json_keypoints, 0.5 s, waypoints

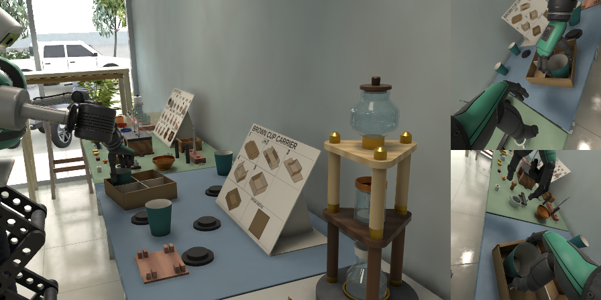R 407 136 81, -1 0 -100, 54 84 0, 72, tips 15 3 124, 24 90 125, 6 91 125, -10 42 56, -22 42 51. L 388 319 151, -1 -1 -100, -84 55 0, 62, tips 15 -8 125, 24 -85 125, 7 -85 125, -10 -40 66, -22 -39 59. Base. Camera 251 -1436 557, 33 91 -25, 94 -35 -4
{"right": {"points": [407.9, 136.0, 200.9, 381.9, 97.3, 81.0, 431.8, 174.9, 80.7], "thumb": [14.6, 3.5, 123.9], "index": [23.7, 90.1, 125.0], "middle": [6.4, 91.2, 124.9], "ring": [-10.2, 41.6, 56.3], "little": [-22.0, 42.1, 50.7]}, "left": {"points": [389.4, 319.5, 270.9, 353.9, 341.4, 151.1, 422.7, 296.3, 150.7], "thumb": [14.7, -7.8, 124.6], "index": [23.9, -85.2, 125.2], "middle": [6.6, -85.0, 125.5], "ring": [-9.9, -39.9, 65.9], "little": [-21.5, -38.9, 59.4]}, "base": [0.0, 0.0, 0.000]}

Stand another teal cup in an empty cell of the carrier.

{"right": {"points": [415.2, 97.3, 245.3, 382.2, 48.8, 125.6, 445.7, 145.9, 124.9], "thumb": [14.6, -10.4, 123.9], "index": [23.7, 103.1, 125.1], "middle": [6.4, 104.5, 124.9], "ring": [-10.1, 40.6, 62.4], "little": [-21.0, 38.8, 58.4]}, "left": {"points": [389.7, 319.3, 270.9, 354.2, 341.1, 151.1, 422.9, 296.1, 150.7], "thumb": [14.8, -7.6, 124.7], "index": [23.8, -85.9, 125.2], "middle": [6.7, -85.2, 125.5], "ring": [-9.9, -40.8, 64.8], "little": [-21.3, -38.8, 59.4]}, "base": [-0.6, 0.7, 0.000]}
